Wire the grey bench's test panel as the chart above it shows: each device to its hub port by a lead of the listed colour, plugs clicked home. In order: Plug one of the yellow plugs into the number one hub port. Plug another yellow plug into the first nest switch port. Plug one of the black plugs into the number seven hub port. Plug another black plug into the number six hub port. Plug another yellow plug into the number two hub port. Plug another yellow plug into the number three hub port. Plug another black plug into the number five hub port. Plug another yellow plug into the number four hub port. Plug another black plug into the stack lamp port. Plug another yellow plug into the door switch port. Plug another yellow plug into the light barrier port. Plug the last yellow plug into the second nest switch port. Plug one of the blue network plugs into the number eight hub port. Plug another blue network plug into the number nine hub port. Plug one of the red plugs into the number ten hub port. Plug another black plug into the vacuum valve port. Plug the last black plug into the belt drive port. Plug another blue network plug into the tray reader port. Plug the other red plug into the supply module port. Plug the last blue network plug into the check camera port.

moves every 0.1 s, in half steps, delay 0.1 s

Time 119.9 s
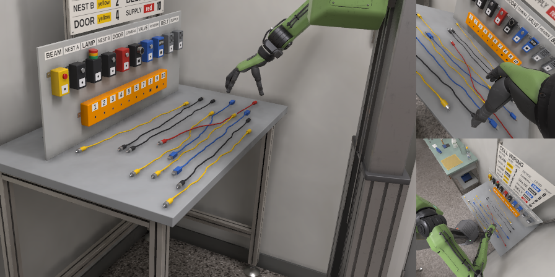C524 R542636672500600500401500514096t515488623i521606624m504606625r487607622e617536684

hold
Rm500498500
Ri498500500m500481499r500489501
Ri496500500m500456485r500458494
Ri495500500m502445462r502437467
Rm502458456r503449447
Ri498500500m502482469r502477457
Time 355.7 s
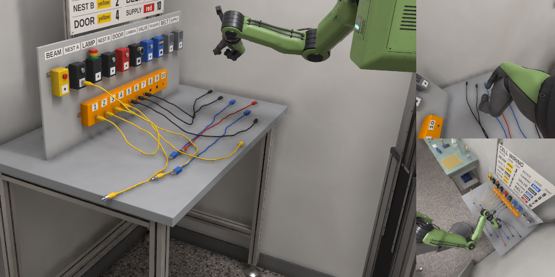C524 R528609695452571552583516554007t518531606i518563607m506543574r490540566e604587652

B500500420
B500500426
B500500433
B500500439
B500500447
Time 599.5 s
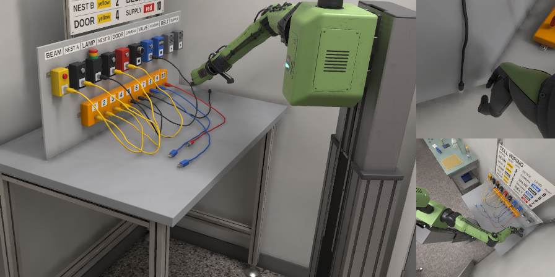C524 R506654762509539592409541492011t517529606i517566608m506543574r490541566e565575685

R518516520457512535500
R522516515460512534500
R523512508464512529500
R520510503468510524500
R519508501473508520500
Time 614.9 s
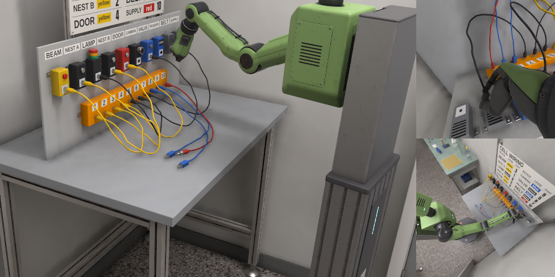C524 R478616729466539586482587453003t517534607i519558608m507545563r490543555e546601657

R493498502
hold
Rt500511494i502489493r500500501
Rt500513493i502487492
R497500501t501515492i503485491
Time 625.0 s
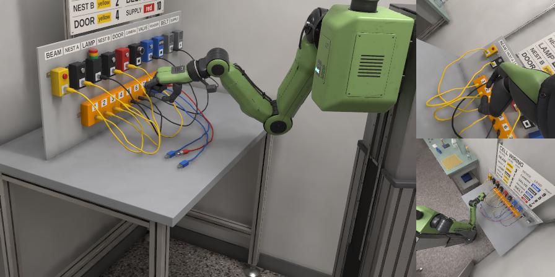C524 R474628611455585528411457486011t517528607i517566608m507543574r490540566e572639625

R566544495463506508500
R565554479454508502500
R560562469448510496500
R552566464446514491500
R542564462448518489500
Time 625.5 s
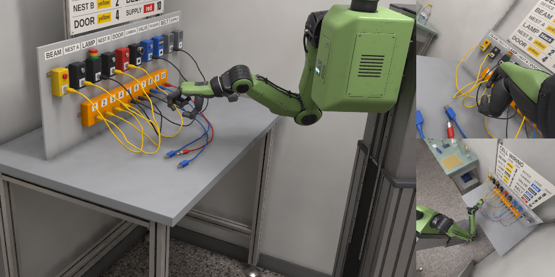C524 R489642604455589496411456513011t517528607i517566608m507543574r490540566e595636633

R531562462450522486500
R523560462452526485500
R516558463458526482500
R512554466462524482500
R509546471470520483500
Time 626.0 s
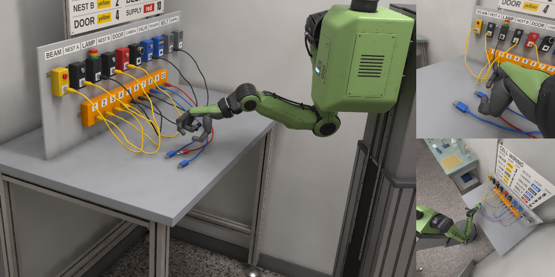C524 R495656594463587469413479545011t517528607i517566608m507543574r490540566e603642617

R505540476478516485500
R502530482483512487500
R500520487488508491500
R500510494495504496500
hold
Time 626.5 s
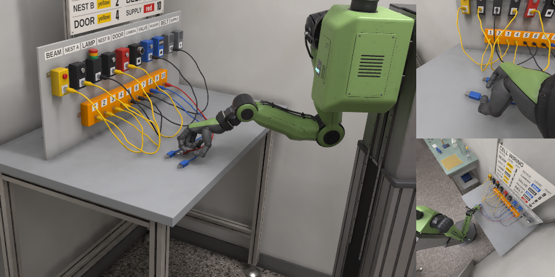C524 R496663589467585460417494556011t517528607i517566608m507543574r490540566e603644609

hold
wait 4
R498498499
hold
hold
R501500498
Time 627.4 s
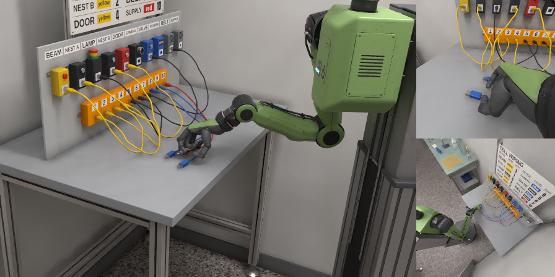C524 R496663589467585460417494556011t517528607i517566608m507543574r490540566e602644609

R501502498
R496508492499500497500
R491516484497500497500
R486522480495500496500
R488530481495500496500
R492528486
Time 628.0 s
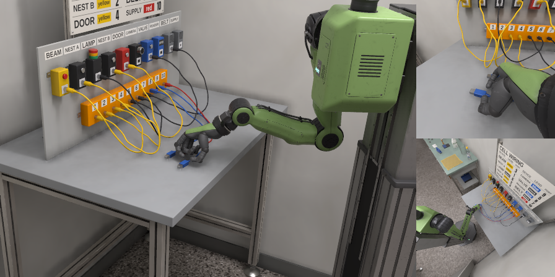C524 R493668586469585458417498556011t517528607i517566608m507543574r490540566e600645604

R496522492
R499512497
hold
Rt500504501i501495500
hold
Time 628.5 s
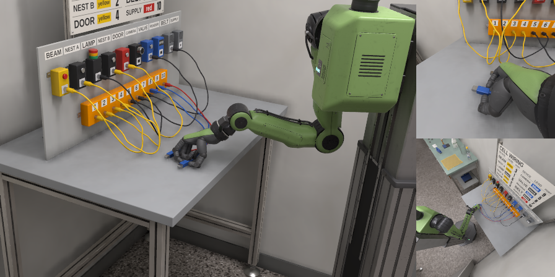C524 R493670585469585457417498556010t518530606i518565608m507543574r490540566e600646602

Ri500495500
Ri500495500
Rt499497500i500499500
Rt499505497i501493496m500500499r500500499
Rt501513493i503486492m500500497r500500497
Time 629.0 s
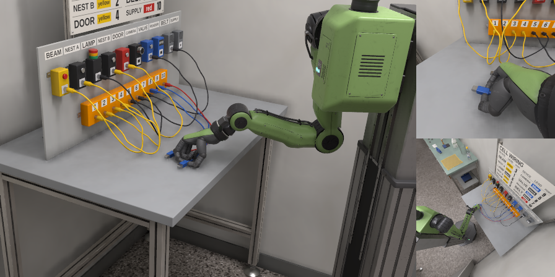C524 R493670585469585457417498556005t519532605i518560607m507543573r490540565e600646602

Rt501519491i504483490m500500497
Ri503483490m500500497r500500497
Ri503482489m500500497r500500497
Rt501518490i504482489m500500497
Rm500500497r500500497
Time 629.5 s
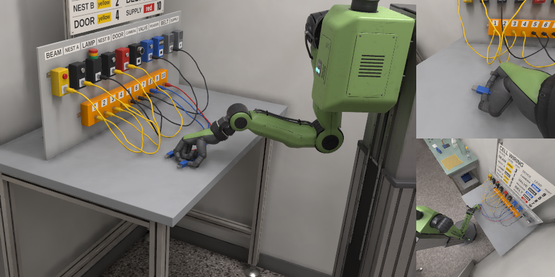C524 R493670585469585457417498556004t519533606i518559608m507543568r490541561e600646602

hold
R502500501m500500497r500501497
R502486501
R503462503500500504500
R504438508500500511500t500514492i503485491m500501498r500501498
R505422521505500517500t499510495i502489494m500501498
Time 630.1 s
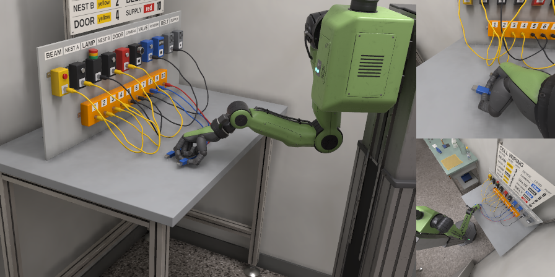C524 R493665585468584457417496556004t519533606i518559608m507543565r490542557e601645604

R502412541511496523500t499508496i501491495m500501498
R496408563521494525500i501491495m500501499r500501499
R489408581530492522500t500509495i502490494
R481414593536496513500t500508496i502491495
R475424604537506503500t500510495i502489494
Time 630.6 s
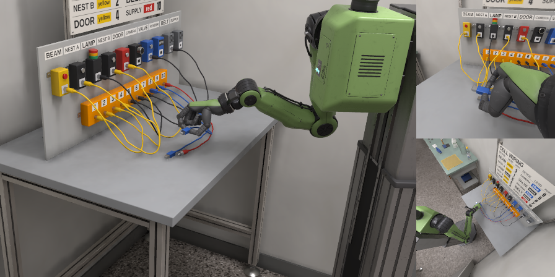C524 R491640603454584473418470548005t518533606i518560608m507545563r490543555e597635635

R476436611536520496500t501512494i503487493
R483440615531532490500t501514492i503486491r500500501
R492448619525542490500t501516492i503484490
R498454621518552492500t501517490i501483488
R499462619511556493500t502518490i502482488
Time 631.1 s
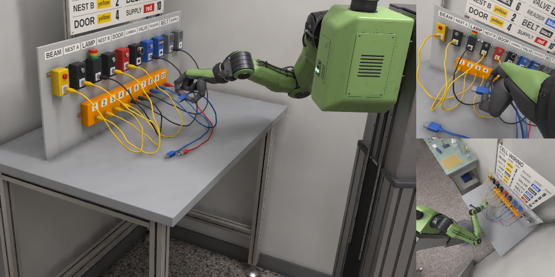C524 R489628630456590504428463559004t518533606i519559608m507545563r490543556e583615659

R498468616506560496500i504482488
R496476616503560499500
R496480614500560500500
R497484612497560503500
R495486611496560505500
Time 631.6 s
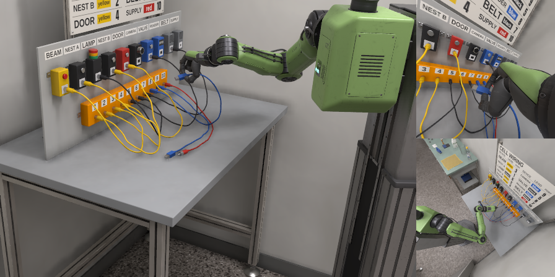C524 R488620662467590528470462588004t519533607i518559608m507545563r490543556e573608663

R495490611493558506500
R497492612493558508500
R493494612490556511500
R486496612486554516500
R475498604482548519500
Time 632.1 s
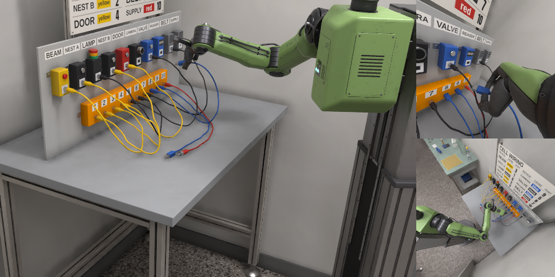C524 R487618688475590534514468594004t519533607i518559608m507545563r490543556e563604662

R466500587479540522500
R460502568480528520500
R459502547483516517500
R464504527487506512500
R469504514490502509500
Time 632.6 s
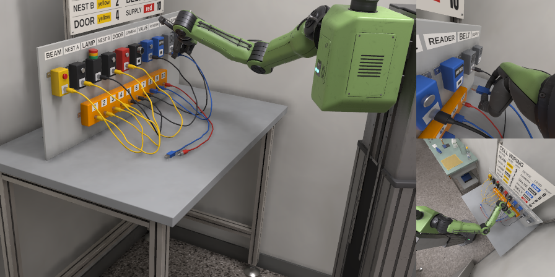C524 R477617707468591527543488589004t519533607i518559608m507545563r490543556e550601658

R479504505494498504500
Rt501514492i503485491r500500499
Rt501510495i502489494m500500499
Rt501508496i502491495
Rt500508496
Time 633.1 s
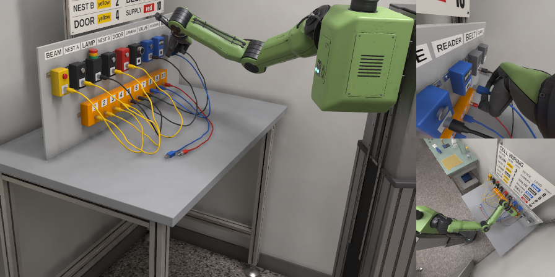C524 R474617708466591524543493590005t519533607i518559608m507545562r490543555e548601657

hold
R498500499500498500500
R497500501503496499500
R495500502503494499500
R492500505503494499500
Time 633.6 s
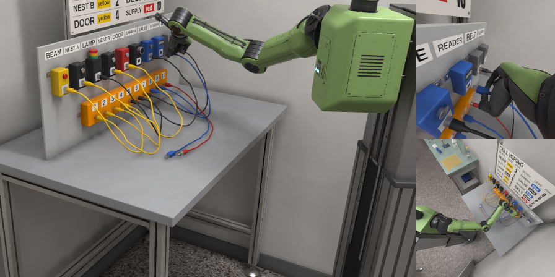C524 R474618709466591524541492591004t519533606i519559608m507545562r490543555e548601657

R489500507500494500500
R487498506498496499500
R488498504494496498500
R490498505494498498500
R490500505496498499500
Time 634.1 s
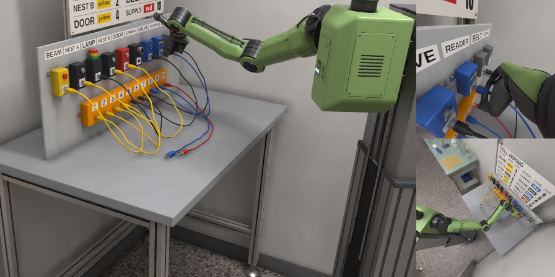C524 R471617710466592520537493593004t519533606i519559608m507545562r490543555e545599656

R490502503t501510495i502489493m500500501r500500501
R489504502499498502500t501512494i502487492
R489506502499498502500t502514493i503486491
R490504503t502516492i503484490
Rt502518490i504483488
